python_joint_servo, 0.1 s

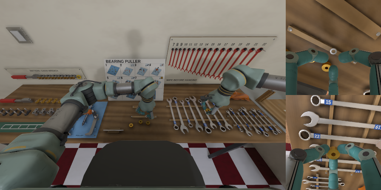R joints 115 66 -125 112 -112 89 -140, 440 -383 100, 0 0 -100, 92 -40 0, 19, tips 0 -17 146, 15 9 147, -16 9 146. L joints 76 11 -86 99 -141 114 21, 451 -25 39, 0 0 -100, 87 -49 0, 21, tips 0 19 133, 16 -9 133, -16 -9 133. Torso joints 330. Base. Head 0 46. Camera 121 -2 566, 69 0 -73, 0 -100 0
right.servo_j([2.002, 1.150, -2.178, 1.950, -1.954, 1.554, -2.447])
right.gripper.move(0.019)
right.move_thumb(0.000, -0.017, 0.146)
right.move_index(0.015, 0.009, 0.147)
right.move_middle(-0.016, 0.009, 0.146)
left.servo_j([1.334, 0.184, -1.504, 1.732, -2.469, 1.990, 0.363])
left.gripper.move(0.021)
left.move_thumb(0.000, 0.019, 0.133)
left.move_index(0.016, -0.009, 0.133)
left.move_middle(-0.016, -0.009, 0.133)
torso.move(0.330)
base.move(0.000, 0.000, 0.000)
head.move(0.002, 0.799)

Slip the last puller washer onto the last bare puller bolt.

right.servo_j([2.003, 1.150, -2.178, 1.950, -1.954, 1.555, -2.447])
right.gripper.move(0.004)
right.move_thumb(-0.001, -0.007, 0.142)
right.move_index(0.002, 0.001, 0.139)
right.move_middle(-0.001, 0.002, 0.138)
left.servo_j([1.287, 0.182, -1.525, 1.704, -2.499, 1.950, 0.363])
left.gripper.move(0.022)
left.move_index(0.017, -0.009, 0.133)
